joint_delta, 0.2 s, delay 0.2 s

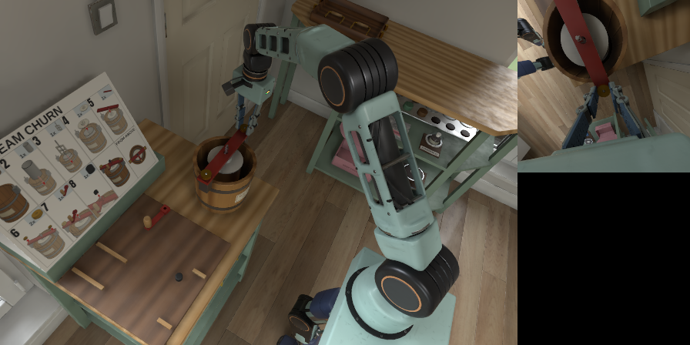R joints 19 42 -19 79 15 61 56, 529 -298 1026, 0 0 -100, 99 -11 0, 26. Torso joints 427. Base. Camera 239 382 1749, 19 -59 -78, -86 -48 16

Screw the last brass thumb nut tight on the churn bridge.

R431519389502587516944490 B500500500
